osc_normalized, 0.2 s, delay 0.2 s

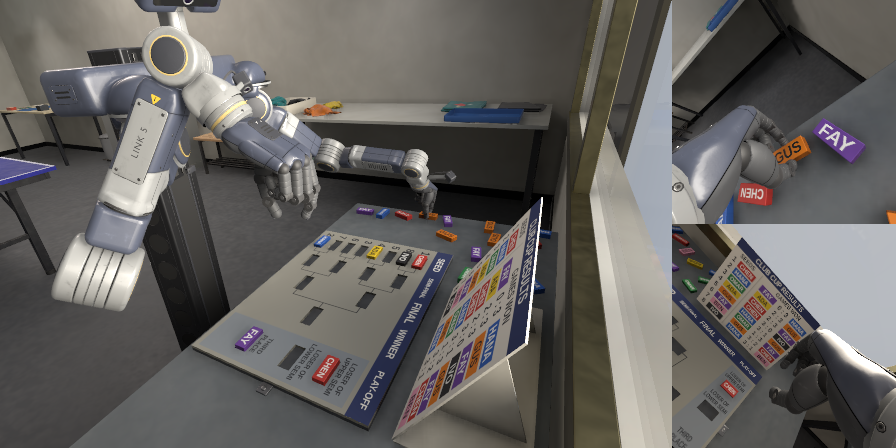R 400 -350 335, 0 0 -100, 100 -1 0, 17, tips 15 24 124, 15 69 125, 7 43 74, -10 40 66, -22 39 60. L 592 368 4, 0 0 -100, -27 -96 0, 10, tips 15 -29 124, 15 -65 125, 7 -43 71, -10 -40 63, -21 -39 57. Base. Camera 595 -801 546, -25 86 -44, 97 24 -7

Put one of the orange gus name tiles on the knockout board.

[0.000, 0.000, 0.000, 0.000, 0.000, 0.000, 0.64, 0.000, 0.000, 0.000, 0.000, 0.000, 0.000, 0.000, 0.000, 0.000, 0.000, 0.000, 0.000, 0.000, 0.000, 0.000, -0.033, -0.093, 0.086, 0.001, -0.001, -0.098, 1.00, 0.000, 0.000, 0.000, 0.000, 0.000, 0.000, 0.000, -0.001, -0.017, 0.001, -0.005, -0.016, 0.000, 0.000, 0.000, 0.000, 0.000, 0.000]
